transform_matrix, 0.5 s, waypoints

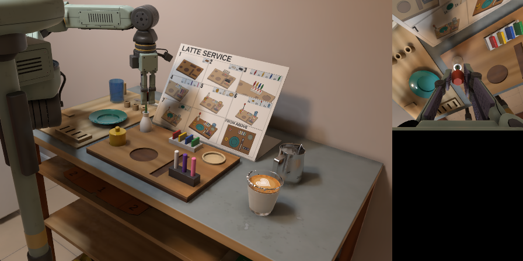R 584 -33 135, 0 -1 -100, -50 -87 0, 25. Base. Camera -220 -787 546, 74 51 -43, 59 -81 6
matrix: 0.866 -0.500 0.002 0.584 -0.500 -0.866 -0.005 -0.033 0.005 0.003 -1.000 0.135; gripper: 0.025
base: 0.000 0.000 0.000

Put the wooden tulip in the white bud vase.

matrix: 0.866 -0.500 -0.002 0.584 -0.500 -0.866 0.002 -0.033 -0.003 0.000 -1.000 0.134; gripper: 0.046
